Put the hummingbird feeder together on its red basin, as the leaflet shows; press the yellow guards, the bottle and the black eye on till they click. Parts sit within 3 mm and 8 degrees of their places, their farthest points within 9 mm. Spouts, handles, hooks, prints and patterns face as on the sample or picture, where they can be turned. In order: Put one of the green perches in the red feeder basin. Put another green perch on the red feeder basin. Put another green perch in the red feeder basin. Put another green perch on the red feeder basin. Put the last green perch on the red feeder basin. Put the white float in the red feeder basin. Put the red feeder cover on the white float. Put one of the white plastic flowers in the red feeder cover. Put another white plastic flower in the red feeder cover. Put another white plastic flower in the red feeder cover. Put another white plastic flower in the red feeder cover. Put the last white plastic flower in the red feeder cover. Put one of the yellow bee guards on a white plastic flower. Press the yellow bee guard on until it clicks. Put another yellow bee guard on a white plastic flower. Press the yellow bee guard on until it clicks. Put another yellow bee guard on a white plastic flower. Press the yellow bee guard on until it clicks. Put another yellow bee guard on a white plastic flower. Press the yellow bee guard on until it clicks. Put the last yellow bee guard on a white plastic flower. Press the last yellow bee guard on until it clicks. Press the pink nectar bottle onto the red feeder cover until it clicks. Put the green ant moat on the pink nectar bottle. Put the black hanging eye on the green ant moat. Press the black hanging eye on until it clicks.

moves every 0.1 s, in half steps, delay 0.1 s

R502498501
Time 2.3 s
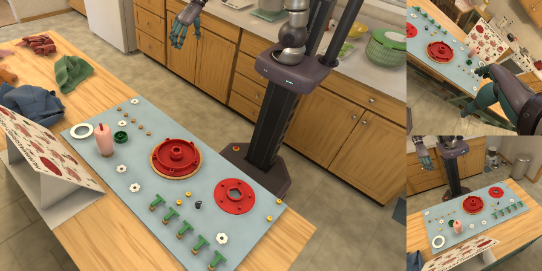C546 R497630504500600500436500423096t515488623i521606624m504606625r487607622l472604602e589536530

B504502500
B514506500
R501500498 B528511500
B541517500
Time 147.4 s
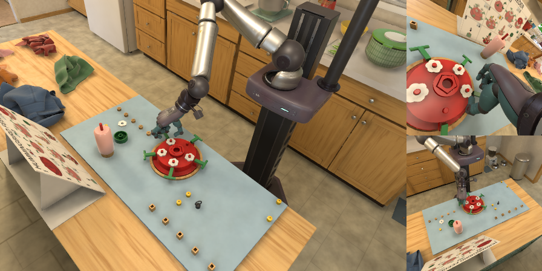C546 R482695434500600497404499472030t516516607i516578608m506543574r490540564l478539559e518593517

R392506565502546499500
R389512566502548501500e488518491
R389514566502548501500e484528490
R387512567502548501500e481532487
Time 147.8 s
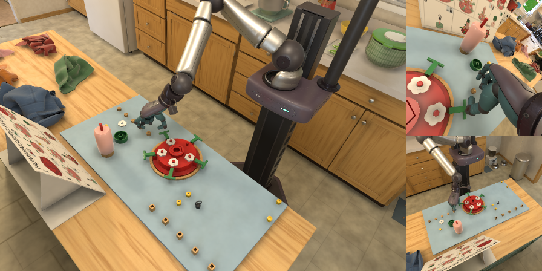C546 R464696444501600498400501498030t516516607i516578608m506543574r490540566l479539560e518593517

R389514566502548501500e478534482
R389514566502548501500e475536477
R394518565504548501500e472542472
R399526560504544501500
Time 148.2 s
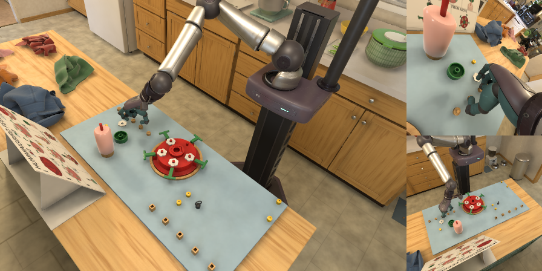C546 R445699455501600498403501525030t516516607i516578608m506543574r490540566l479539560e515598514

R419536549502536501500
R448542532501524502500
R475538516
R495524505
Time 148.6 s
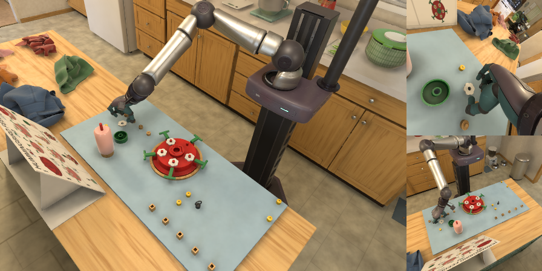C546 R432705463501600500410501543030t516516607i516578608m506543574r490540566l479539560e510606509

hold
hold
hold
hold
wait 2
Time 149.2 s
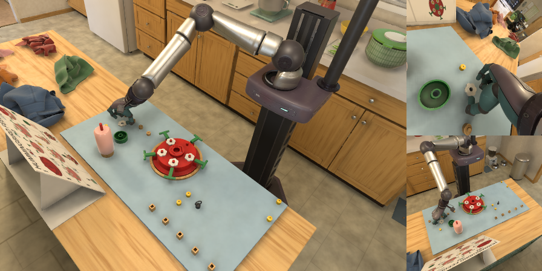C546 R432707463500600500410500544030t516516607i516578608m506543574r490540566l479539560e509608508

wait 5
R504508499
R504520499
R505528497e495524497
R504524499
R504514499
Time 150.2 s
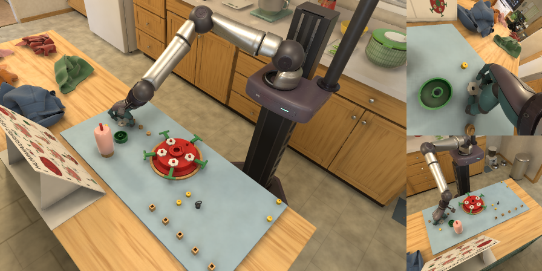C546 R432710463500600500410500544030t516516607i516578608m506543574r490540566l479539560e509609508

hold
hold
Rt501505499i501495500
hold
hold
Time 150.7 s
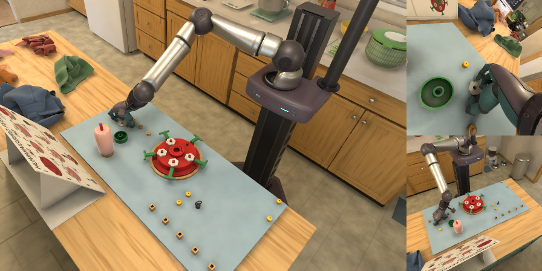C546 R432711463500600500410500544029t516516607i516577607m506543574r490540566l479539560e509611508

Rt500503500i500495500
Rt500502500
Ri500496501
Rt500502500i500496501
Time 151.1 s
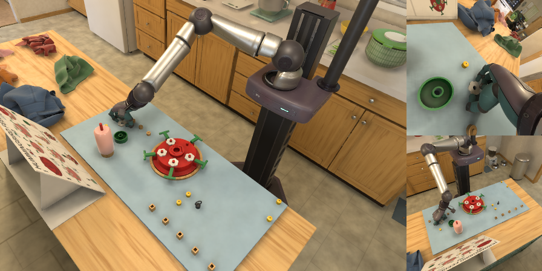C546 R432711463500600500410500544021t516522606i517571607m506543574r490540566l479539560e509611508

Rt501503501i501496501
Rt500500501i500500501
Rt500502499i500498499m500500499r500500499l500500499
Rt500505498i500495498m500500497r500500497l500500497
Rt501507497i501493497
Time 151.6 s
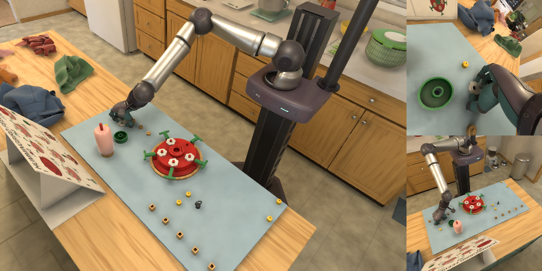C546 R432711463499600500410500544019t517523607i517569608m506543574r490540566l479539560e509611508

Rm500500497r500500497l501500497
R504490499t500507498i501492498m500500497r500500497l501501497
R504478499m500500497
R509458496m500500497r500500497l500500498
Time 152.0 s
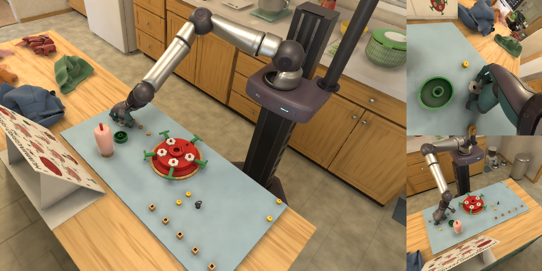C546 R432711463500600500410500544017t518524606i517569607m506544570r490540562l479539556e509611508

R521444491500502500500t500507498m500500497r500501497l500500498
R554444477500506500500e513456507
R585452460500512500500m500500497r500501498l500501498e512456503
R611462449500514500500e509458496
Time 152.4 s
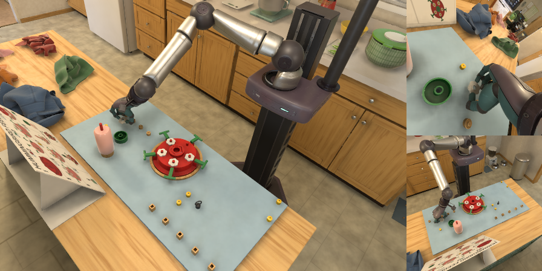C546 R435704461500600500411500545017t517524607i517569608m506544566r490541558l479540553e510605509

R621468443500516500500e504462485
R625474442501516498500m500501498r500501499l500501499e501466480
R627476441501516498500e498470475
R629476441501516498500e495476465
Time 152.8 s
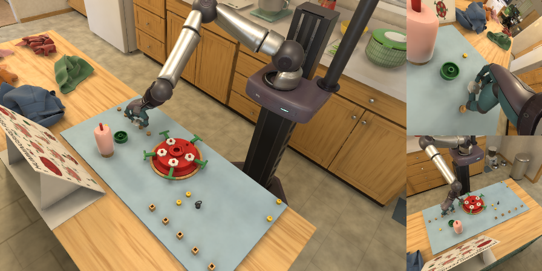C546 R453699453499600500415500552017t517524607i517569608m506544564r490541557l478541552e511599507

R627476441500516500500r499501499e492480461
R627476441500516500500e489486454
R627476441500514500500e489490449
R627476441501514498500e486494443
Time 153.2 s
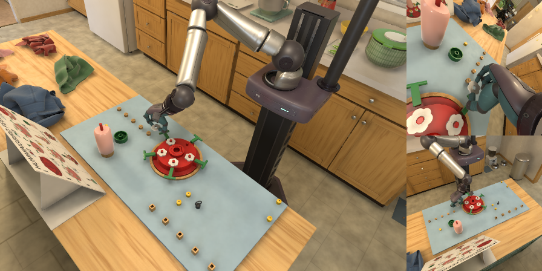C546 R473695443499600500420500560018t517524607i517569608m506545563r490542556l478542552e510595502

R627478442501516498500e483500438
R620488445501516498500e481510431
R606504451501514498500e479522430
R575520466
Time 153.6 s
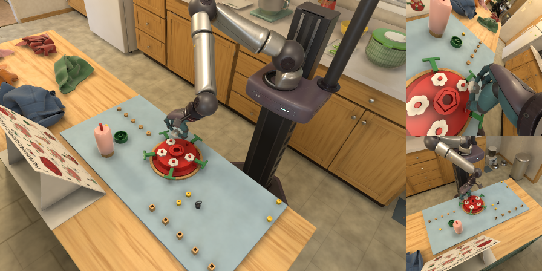C546 R493691433499600500425500566018t517524607i517569608m506545563r490542556l478542551e508594492

R542530482
R518526494500502500500
hold
hold
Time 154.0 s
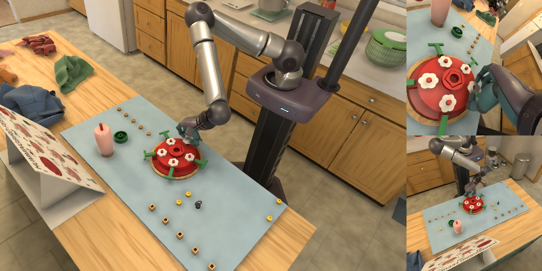C546 R503695429500600500428500569018t517524607i517569608m506545563r490542556l478542551e505598484

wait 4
R499500502
Rt499507497i502491496l500500499
hold
hold
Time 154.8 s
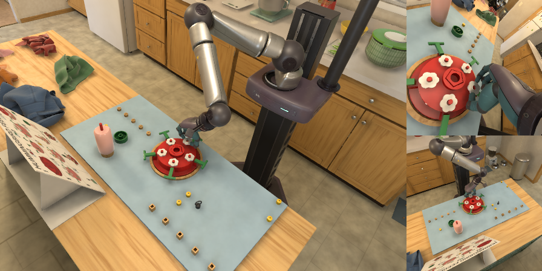C546 R503696429500600500428500569018t517524607i517569608m506545563r490542556l478542551e505599484

hold
hold
hold
R501500502498498501500
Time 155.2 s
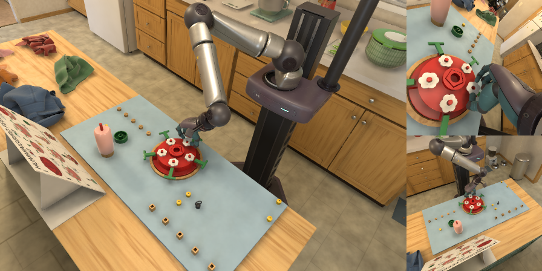C546 R503696429500600500428500569018t516524606i518569608m506545563r490543556l478542551e505599484

R503500503493494502500
R503500505489490503500
R503500505484488504500
R501502504486490505500
